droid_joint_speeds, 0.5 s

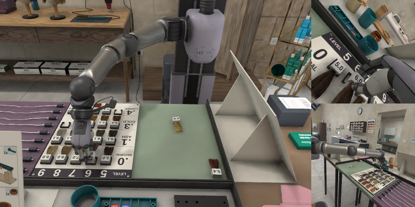R joints 92 45 75 33 -70 -53 -15, 643 -426 911, -10 0 -99, 99 -2 -10, 19, tips 13 23 105, 20 54 106, 6 55 105, -8 35 50. Torso joints 750. Base. Camera 1108 -225 1433, -82 0 -58, -1 100 1

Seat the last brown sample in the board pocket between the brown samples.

[-0.08, 0.00, 0.03, -0.03, 0.07, 0.07, -0.06, 0.95, 0.000, 0.000, 0.000, 0.000, 0.000, 0.000, 0.000, 0.000, 0.000, 0.000, 0.000, 0.000, 0.000, 0.000, 0.000, 0.000]
